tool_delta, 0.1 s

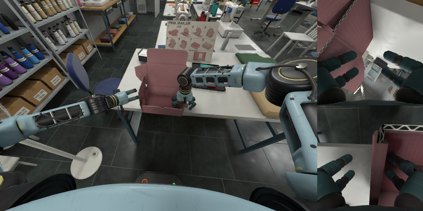R 150 521 386, 10 99 -1, -99 10 8, 65, tips 19 -40 125, 19 41 124, -19 41 125, -19 -41 124. L -140 453 419, 51 48 71, -81 56 20, 44, tips 19 30 114, 19 -30 114, -19 -30 114, -19 30 114. Base. Head 3 53. Camera 1336, 0 80 60, 100 0 0

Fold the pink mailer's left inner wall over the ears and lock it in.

R501499508503501500505t500500500i500505500m500499501r500500500 L511454510500524486500t499500500i500500500m500499500r500500500 B500500500 E500499
